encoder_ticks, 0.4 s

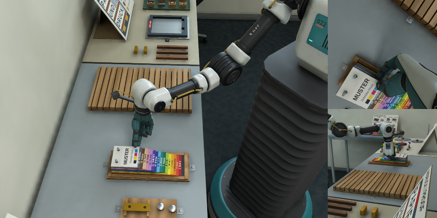R joints 36 7 60 10 -87 131, 601 -279 872, 55 48 -68, -44 -53 -73, 9, tips 15 35 124, 24 59 126, 6 59 126, -10 40 63, -22 39 56. Torso joints 438. Base. Camera 954 361 1853, -41 -54 -74, -80 61 0
2459,2129,2731,2166,1064,3534,9,15,35,124,24,59,126,6,59,126,-10,40,63,-22,39,56,438,0,0,2048

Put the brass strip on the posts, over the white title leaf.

2450,2141,2790,2176,1014,3539,9,14,36,124,24,59,126,6,59,126,-10,40,65,-21,39,58,438,0,0,2048
